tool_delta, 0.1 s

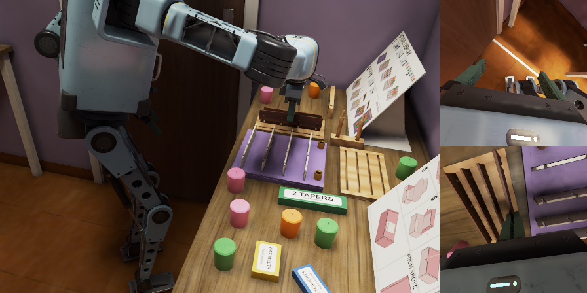R 247 576 1057, 1 100 0, -25 1 -97, 3. L -239 810 1372, 54 84 4, 19 -7 -98, 110. Base. Camera 1447, 2 55 83, 100 -3 0

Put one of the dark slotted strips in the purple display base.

R497535467500500500497 L500500500 B500500500
